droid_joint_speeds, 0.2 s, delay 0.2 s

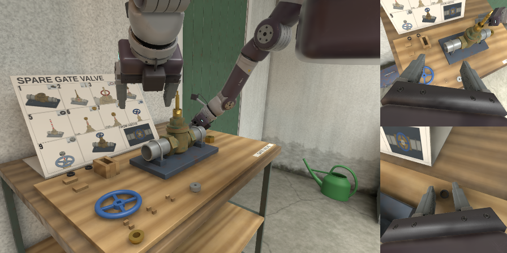R joints 9 78 55 17 110 31 39, 615 -169 31, 65 39 -65, 51 -86 0, 38. L joints 28 21 48 118 127 49 -8, 389 208 234, 60 -37 -71, -52 -85 0, 78. Torso joints 870. Base. Camera 46 492 297, 60 -75 -26, -78 -63 2

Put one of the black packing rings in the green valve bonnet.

[0.00, 0.00, 0.00, 0.00, 0.00, 0.00, 0.00, 0.84, 0.00, 0.00, 0.00, 0.00, 0.00, 0.00, 0.00, 0.17, 0.000, 0.000, 0.000, 0.00]
